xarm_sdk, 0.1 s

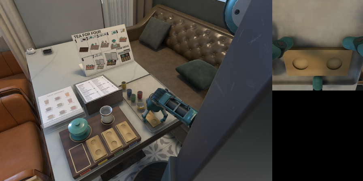R 280 153 19, 0 0 -100, -98 -18 0, 88, tips 0 -52 153, 45 26 152, -45 26 152. Base. Camera -259 191 726, 72 8 -69, 13 -99 2
arm.set_servo_cartesian([280.5, 153.2, 19.0, -180.0, -0.1, -79.7])
arm.set_gripper_position(507)
arm.move_thumb(0.0, -52.5, 152.7)
arm.move_index(45.4, 26.2, 152.2)
arm.move_middle(-45.2, 26.1, 152.1)
base.move(0.0, 0.0, 0.0)

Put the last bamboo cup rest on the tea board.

arm.set_servo_cartesian([280.3, 152.6, 17.0, -179.9, -0.2, -79.8])
arm.set_gripper_position(383)
arm.move_thumb(0.0, -40.7, 152.2)
arm.move_index(35.4, 20.2, 152.2)
arm.move_middle(-35.2, 20.1, 152.2)
